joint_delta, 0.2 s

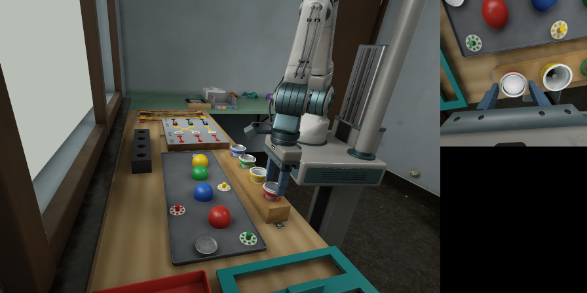R joints -47 24 8 125 -6 31 55, 296 322 92, 0 0 -100, 9 -100 0, 60. Torso joints 497. Camera 525 828 408, -13 -91 -39, -99 11 8

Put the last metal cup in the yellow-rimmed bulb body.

R504484503495505520497500
